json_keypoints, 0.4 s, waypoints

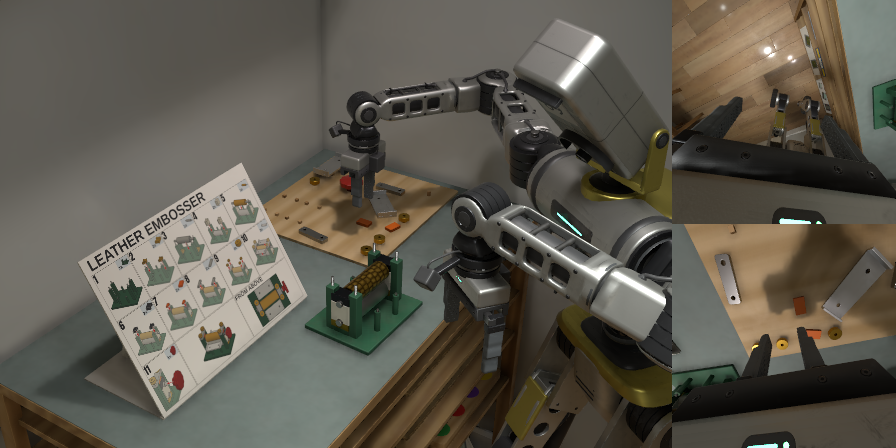R 266 -545 100, 0 0 -100, -79 -62 0, 37. L 369 164 264, 0 0 -100, 0 -100 0, 110. Base. Camera 862 1045 1045, -27 -81 -51, -95 32 -1
{"right": {"points": [266.3, -545.7, 219.7, 288.7, -527.7, 99.8, 244.2, -562.6, 99.5]}, "left": {"points": [368.6, 164.6, 383.6, 368.8, 99.5, 263.7, 368.5, 229.5, 263.5]}, "base": [0.0, 0.0, 0.000]}

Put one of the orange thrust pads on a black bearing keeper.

{"right": {"points": [250.8, -578.2, 196.1, 273.1, -560.8, 76.1, 228.5, -595.8, 76.1]}, "left": {"points": [368.5, 164.5, 383.5, 368.7, 99.4, 263.5, 368.5, 229.4, 263.5]}, "base": [-0.1, 0.0, 0.000]}
